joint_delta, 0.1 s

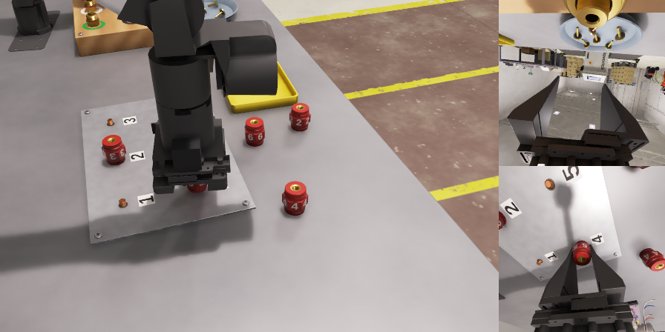R joints -1 13 112 55 90 91, 377 -262 25, 0 1 -100, 100 -4 0, 27. L joints -1 -39 155 1 86 -6, 358 296 106, 89 -6 -46, 10 99 7, 75. Camera 395 -759 435, 8 78 -63, 99 -12 -2

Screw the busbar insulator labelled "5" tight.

R505469539491499703497
